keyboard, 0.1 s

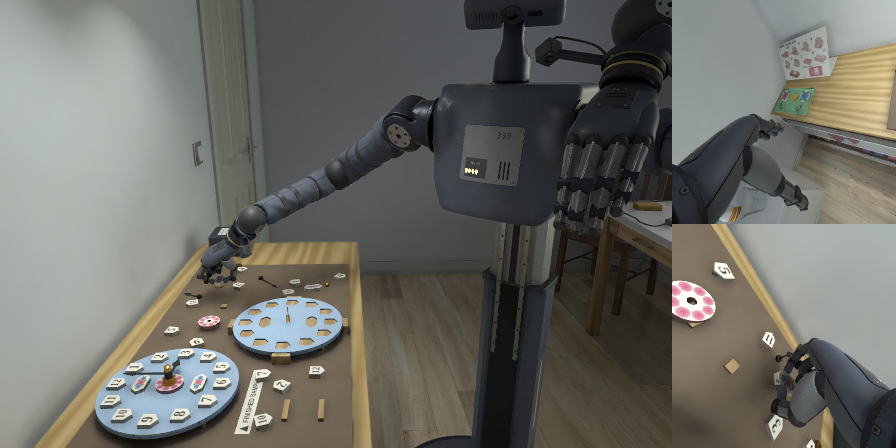R -335 551 1209, -4 96 29, -99 0 -14, 10, tips 18 29 107, 18 64 108, 6 45 62, -10 42 56, -22 42 51. L 274 151 514, 0 100 0, 66 0 75, 96, tips 15 12 123, 21 -106 124, 4 -106 125, -12 -107 122, -28 -104 102. Base. Camera 607, -1 30 95, 100 2 0

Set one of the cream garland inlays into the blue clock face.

R> d15 s19 e1 x10
